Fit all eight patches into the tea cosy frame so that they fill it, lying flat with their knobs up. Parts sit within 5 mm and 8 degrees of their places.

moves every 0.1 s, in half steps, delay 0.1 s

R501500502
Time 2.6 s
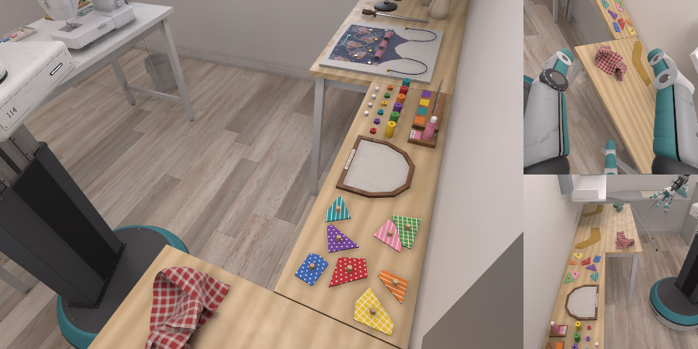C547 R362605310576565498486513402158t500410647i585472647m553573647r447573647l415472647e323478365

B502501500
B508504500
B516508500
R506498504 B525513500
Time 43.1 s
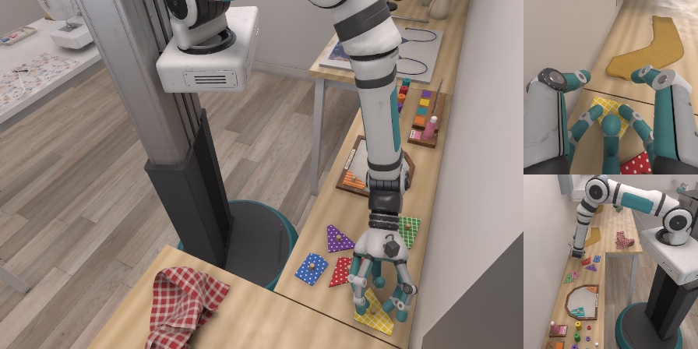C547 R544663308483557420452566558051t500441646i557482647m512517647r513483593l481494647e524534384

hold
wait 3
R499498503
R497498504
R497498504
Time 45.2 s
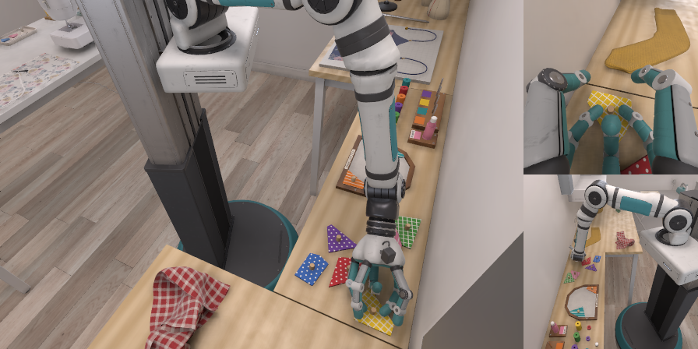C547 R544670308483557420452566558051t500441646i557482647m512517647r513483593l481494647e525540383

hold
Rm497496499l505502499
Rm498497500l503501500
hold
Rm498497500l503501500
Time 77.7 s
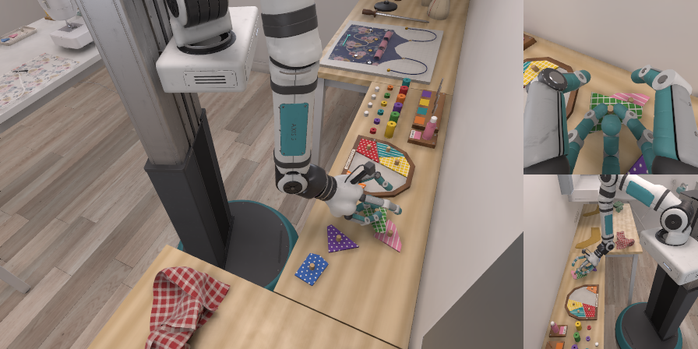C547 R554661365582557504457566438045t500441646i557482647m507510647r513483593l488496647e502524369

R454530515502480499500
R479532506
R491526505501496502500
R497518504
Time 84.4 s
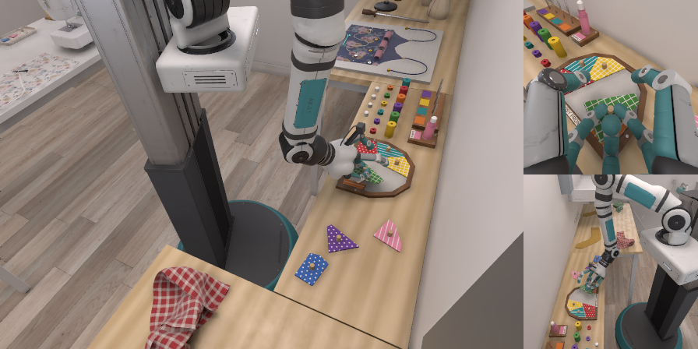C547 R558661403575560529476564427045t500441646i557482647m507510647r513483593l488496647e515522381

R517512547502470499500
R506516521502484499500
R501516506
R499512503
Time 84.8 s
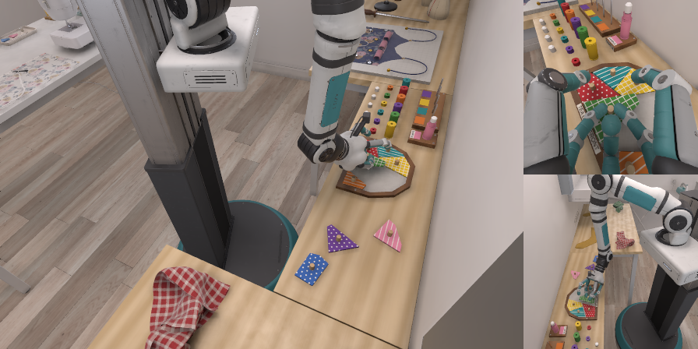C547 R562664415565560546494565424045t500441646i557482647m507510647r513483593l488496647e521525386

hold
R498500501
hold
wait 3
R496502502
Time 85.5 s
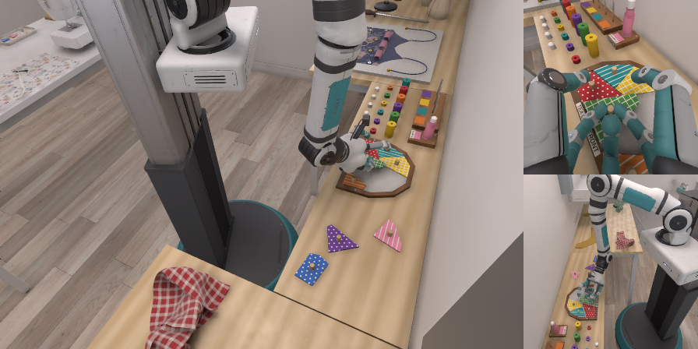C547 R563666415565560547495565424045t500441646i557482647m507510647r513483593l488496647e522527385

R496504502
R498506501500502500500
R498504501
R498504501
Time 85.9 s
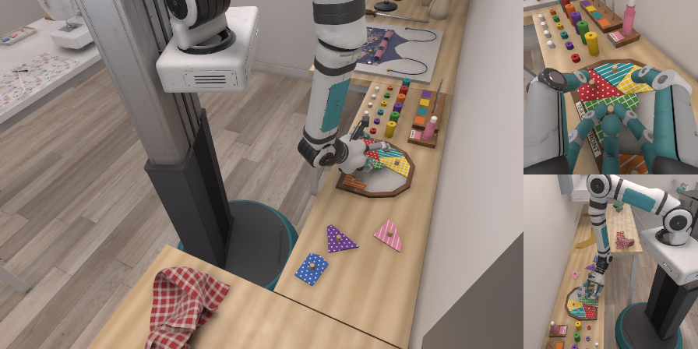C547 R562667415565560546494565424045t500441646i557482647m507510647r513483593l488496647e522528385

R500504500
R499504503
R498502505
R498500505
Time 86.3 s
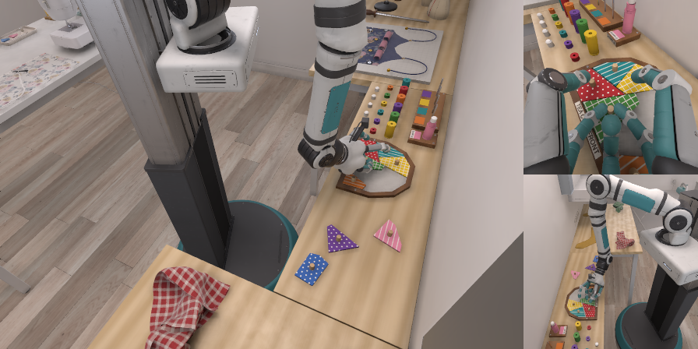C547 R562668416565560546494565424045t500441646i557482647m507510647r513483593l488496647e523529385

hold
R499498503
hold
hold
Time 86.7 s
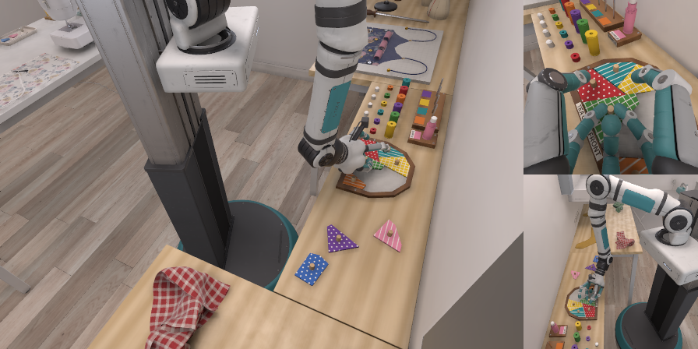C547 R563668416565560546494565424045t500441646i557482647m508510647r513483593l488496647e523529386

hold
Rm503505500l494498500
hold
Rm504505500
Rm504505500l494498500
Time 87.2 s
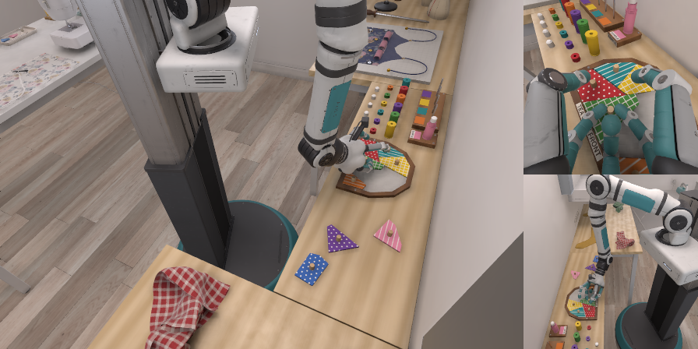C547 R563668416565560546494565424047t500441646i557482647m509512647r513483593l485495647e524529386

Rm502503500l497499500
hold
hold
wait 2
R498492501
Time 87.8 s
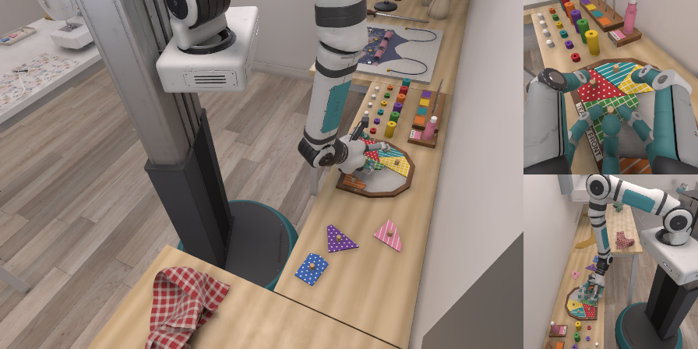C547 R563668416565560546494565424051t500441646i557482647m512516647r513483593l481493647e524529386

R497486499
R495480496500502500500
R492476488500506500500
R482478469498516501500
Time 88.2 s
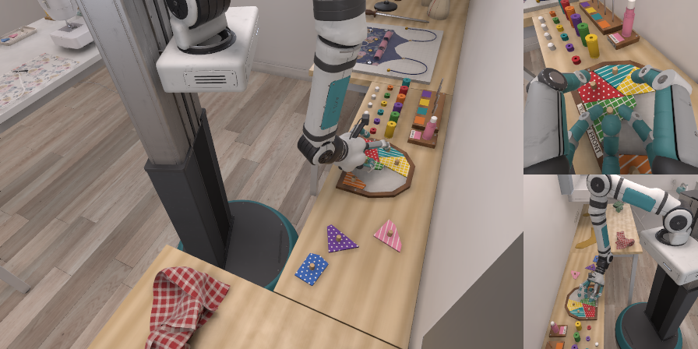C547 R562665416566560545493565424051t500441646i557482647m512516647r513483593l481493647e523527386

R470484446498528501500
R457492421501542502500
R450498402501552502500
R445500393498558501500
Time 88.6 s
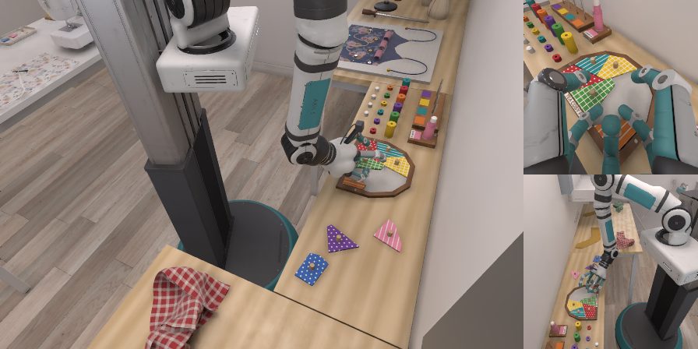C547 R555663401574561527473564428051t500441646i557482647m512516647r513483593l481493647e515523380

R445500391498560501500
R445500391499560503500
R446498390499560503500
R450498393499558503500
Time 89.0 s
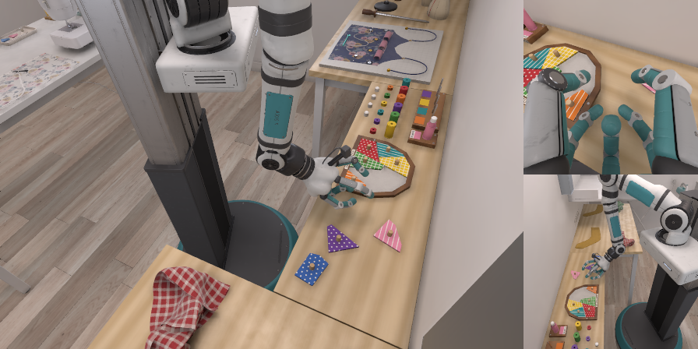C547 R543663376578562492444564447051t500441646i557482647m512516647r513483593l481493647e503523370

R454498400498554501500
R464500420498544501500
R474502444499532503500
R486502469499518503500
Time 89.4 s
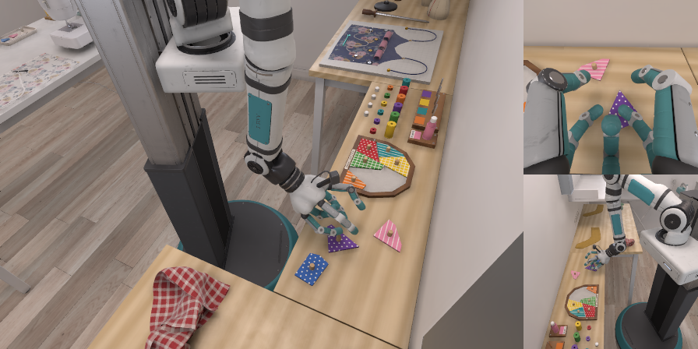C547 R534663355570563465428563470051t500441646i557482647m512516647r513483593l481493647e496523366

R494502488500508500500
hold
hold
hold
R500508500
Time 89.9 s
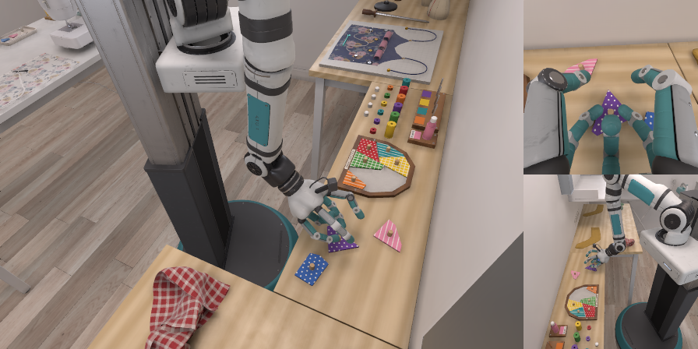C547 R533663352567563462427563474051t500441646i557482647m512516647r513483593l481493647e496523366

R500518500
R500522500
R499522503
R499516503
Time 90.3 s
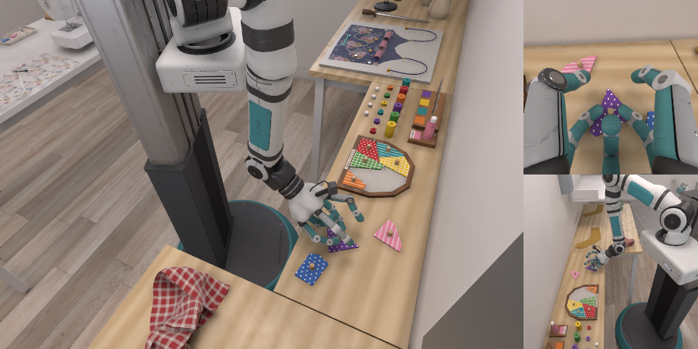C547 R533667352567563462427563474051t500441646i557482647m512516647r513483593l481493647e496527365

R498510501
R498504501
hold
hold
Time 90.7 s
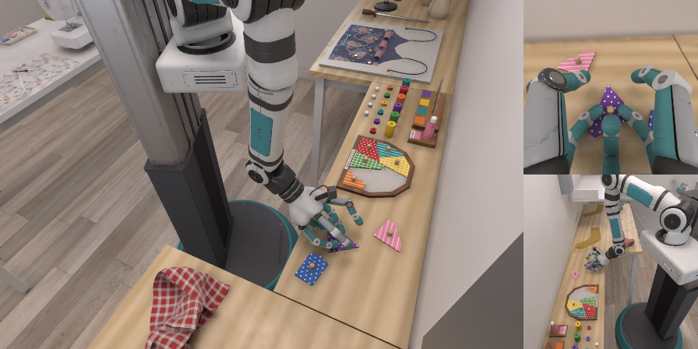C547 R533670352567563462427563474051t500441646i557482647m512516647r513483593l481493647e497530364

Rm496495500l506502500
hold
hold
Rm497496499l505502499
hold
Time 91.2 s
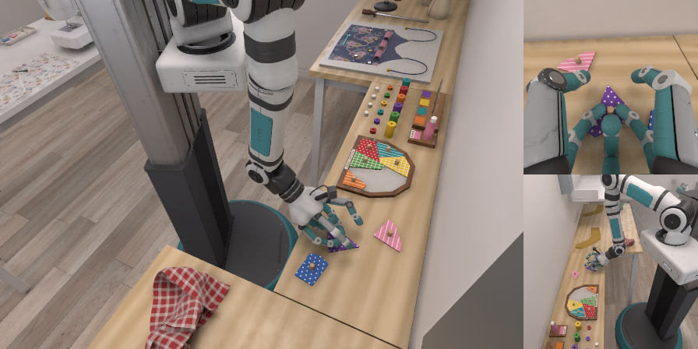C547 R533670352567563462427563474047t500441646i557482647m509512647r513483593l486495647e497530364

Rl502501500
Rm498497499l503501499
Rm497496499l504502499
Rl505503498
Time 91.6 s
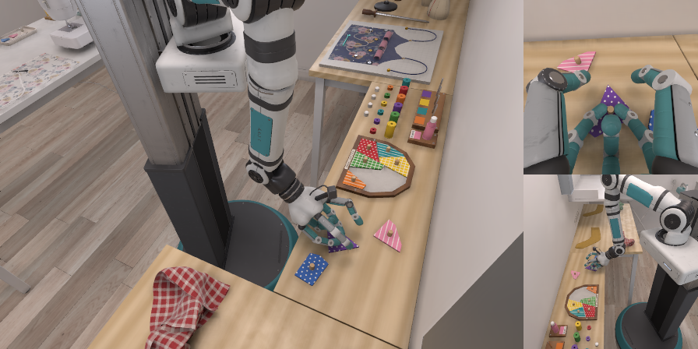C547 R533670352567563462427563474046t500441646i557482647m508511647r513483593l487496647e497530364

Rm496495498l506503498
Rl506504497
Rm494495495
hold
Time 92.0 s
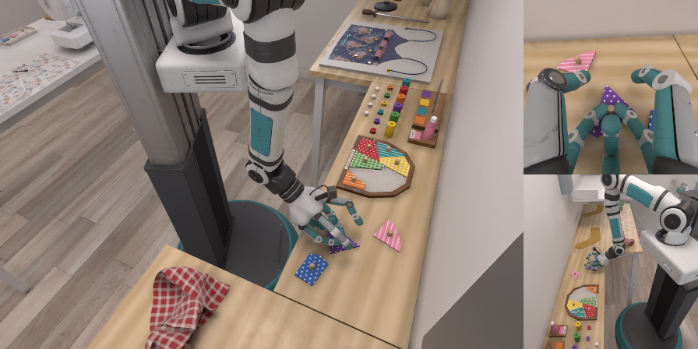C547 R533670352567563462427563474046t500441646i557482647m508510648r513483593l489496647e497530364

R498490501
R499480503
R501472506
R506466512500496500500
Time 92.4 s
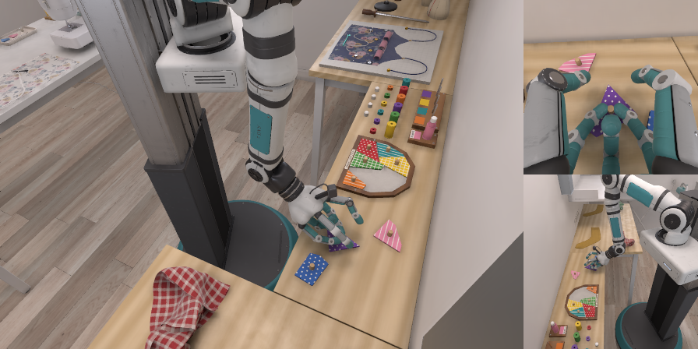C547 R533668352567563462427563474045t500441646i557482647m508510647r513483593l488496648e497528364

R517468534500490500500
R526476556500482500500
R539486581500474500500
R549494601499468498500
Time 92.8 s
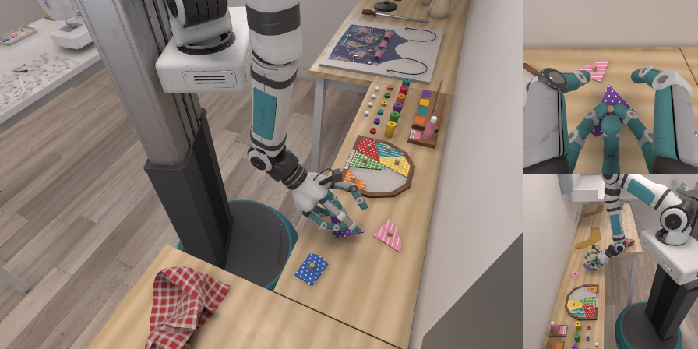C547 R537662359570563467429563469045t500441646i557482647m508509647r513483593l488496648e499521369

R555498611499464498500
R555500611500464500500
R554498610500464500500
R552498606500466500500
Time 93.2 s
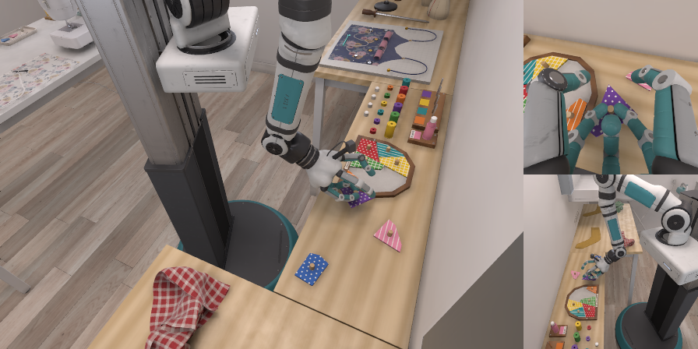C547 R549661383576563485439562452045t500441646i557482647m508509647r513483593l488496648e513522378

R545502587502472499500
R533506564502478499500
R516512537500486500500
R506516517
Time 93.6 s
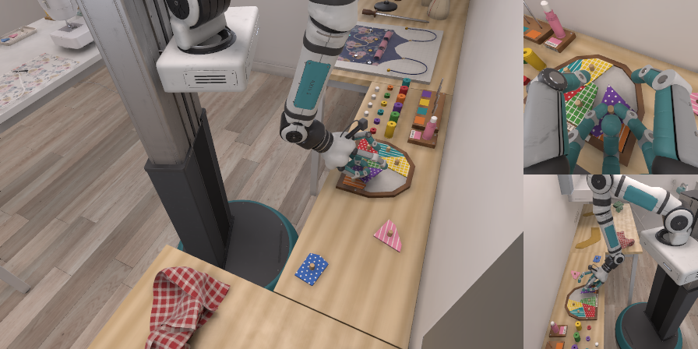C547 R559662403577563502450563440045t500441646i557482647m508509647r513483593l488496648e524522391

R500516504501498497500
R498512501
hold
R498500501
